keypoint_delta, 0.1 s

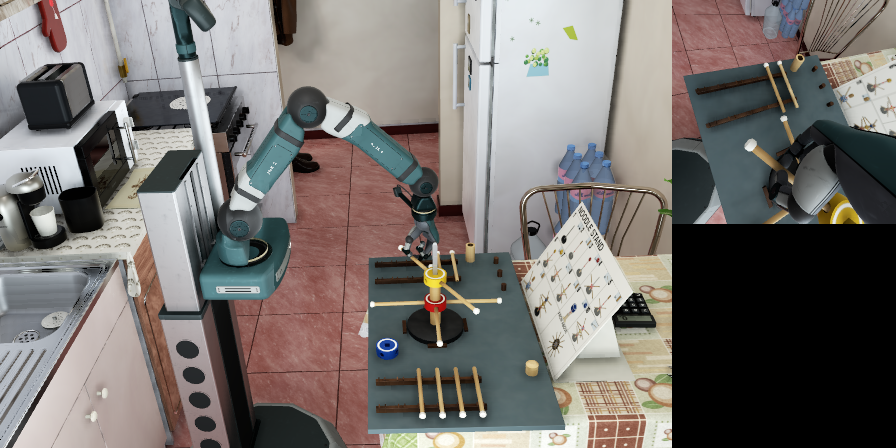R 125 1018 1558, -55 80 -25, 73 60 33, 0, tips 17 35 106, 19 55 108, 6 45 62. Base. Camera 1192, -4 50 87, 100 8 0

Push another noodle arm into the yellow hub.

R500500500494495497506505503t500493501i500509499m500500502 B500500500
